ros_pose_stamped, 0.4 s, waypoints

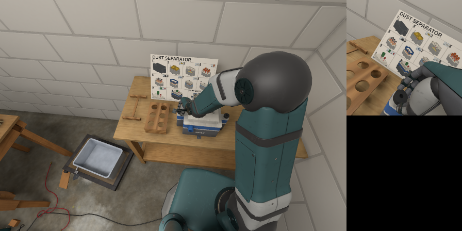R 435 318 152, -8 26 -96, 96 29 0, 21, tips 6 29 123, 23 65 126, 4 65 125. Base. Head 21 58. Camera 4 197 826, 49 19 -85, 35 -94 0
pose: {position: {x: 0.4352, y: 0.3176, z: 0.1524}, orientation: {x: -0.588, y: -0.797, z: -0.082, w: 0.110}}
gripper: {position: 0.0208}
thumb: {thumb_x: 0.0062, thumb_y: 0.0292, thumb_z: 0.1235}
index: {index_x: 0.0233, index_y: 0.0646, index_z: 0.1257}
middle: {middle_x: 0.0035, middle_y: 0.0654, middle_z: 0.1249}
base: {forward: 0.0000, left: 0.0000, turn_left: 0.000}
head: {pan: 0.360, tilt: 1.017}

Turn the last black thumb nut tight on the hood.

pose: {position: {x: 0.4367, y: 0.3162, z: 0.1519}, orientation: {x: -0.590, y: -0.795, z: -0.083, w: 0.112}}
gripper: {position: 0.0419}
thumb: {thumb_x: 0.0134, thumb_y: 0.0181, thumb_z: 0.1240}
index: {index_x: 0.0218, index_y: 0.0744, index_z: 0.1251}
middle: {middle_x: 0.0035, middle_y: 0.0742, middle_z: 0.1253}
